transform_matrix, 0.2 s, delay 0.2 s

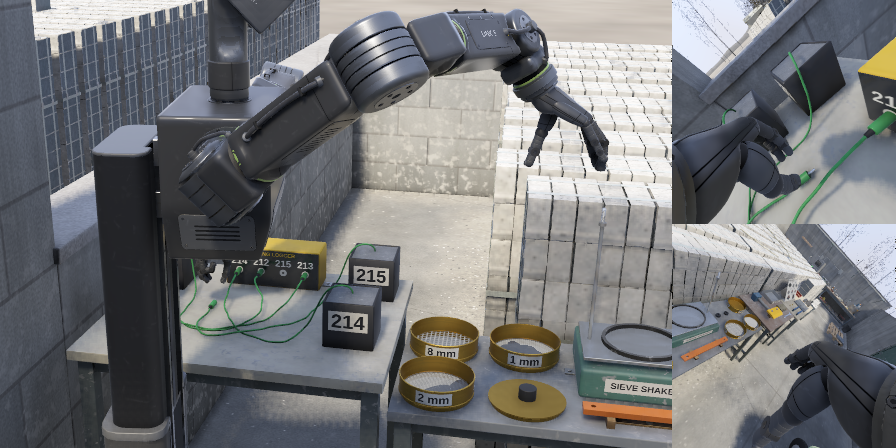R 560 -97 537, 0 0 -100, 100 0 0, 81, tips 13 -10 103, 18 89 104, 3 90 105, -11 90 102, -24 88 86. L -77 547 70, 0 5 -100, 98 -18 -1, 24, tips 12 -21 105, 20 -57 106, 6 -58 105, -9 -34 55, -18 -33 49. Base. Camera 264 -1375 867, -3 95 -32, 100 3 1
right matrix: 0.000 1.000 -0.002 0.560 1.000 0.000 -0.001 -0.097 -0.001 -0.002 -1.000 0.537; gripper: 0.081; thumb: 0.013 -0.010 0.103; index: 0.018 0.089 0.104; middle: 0.003 0.090 0.105; ring: -0.011 0.090 0.102; little: -0.024 0.088 0.086
left matrix: 0.181 0.984 0.004 -0.077 0.982 -0.181 0.050 0.547 0.050 -0.005 -0.999 0.070; gripper: 0.024; thumb: 0.012 -0.021 0.105; index: 0.020 -0.057 0.106; middle: 0.006 -0.058 0.105; ring: -0.009 -0.034 0.055; little: -0.018 -0.033 0.049
base: 0.000 0.000 0.000

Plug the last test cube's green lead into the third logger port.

right matrix: 0.000 1.000 -0.002 0.561 1.000 0.000 0.000 -0.097 0.000 -0.002 -1.000 0.537
left matrix: 0.183 0.983 0.000 -0.087 0.983 -0.183 -0.006 0.514 -0.006 0.001 -1.000 0.052; little: -0.018 -0.033 0.050
